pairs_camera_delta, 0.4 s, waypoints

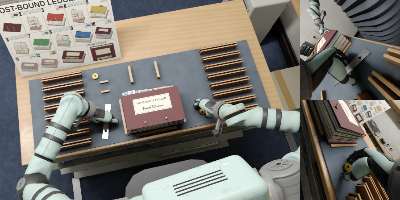R 207 46 1162, -1 32 95, -67 -70 24, 37, tips 13 15 104, 20 64 105, 5 64 105. L -170 89 1160, -1 33 94, -100 -4 1, 20, tips 13 -17 90, 14 -62 91, 5 -37 63. Base. Camera 1132, 1 -33 -95

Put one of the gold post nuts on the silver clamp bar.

R: position x=+0 y=+0 z=+0 grip=-7 thumb thumb_x=+0 thumb_y=+5 thumb_z=+0 index index_x=-1 index_y=-4 index_z=+0 middle middle_x=+0 middle_y=-4 middle_z=+0 | L: position x=+0 y=+0 z=+1 grip=-6 thumb thumb_x=+1 thumb_y=-5 thumb_z=+0 index index_x=+0 index_y=+4 index_z=+1 middle middle_x=+0 middle_y=+0 middle_z=-1
